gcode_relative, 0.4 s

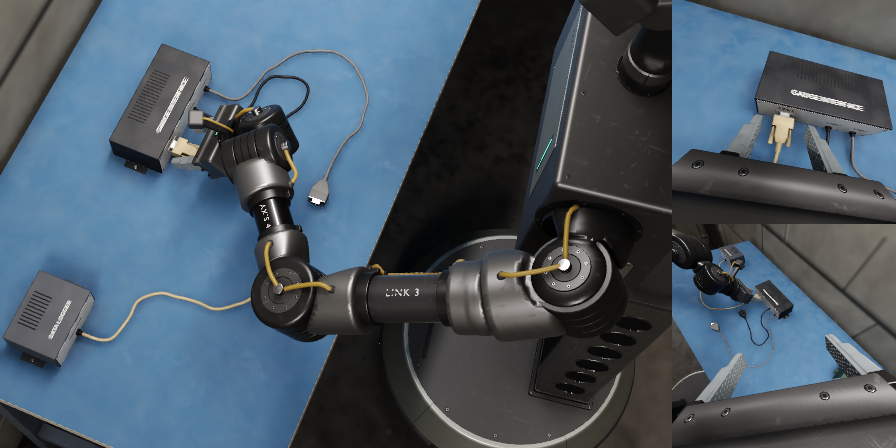R 451 -292 342, 61 40 -68, 74 -60 31, 110. L 661 24 50, 69 -10 -72, -14 -99 0, 60. Base. Camera 295 760 1714, 6 -37 -93, -97 -24 4

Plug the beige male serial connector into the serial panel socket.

T2 G91 G1 X-33.2 Y4.6 Z48.7
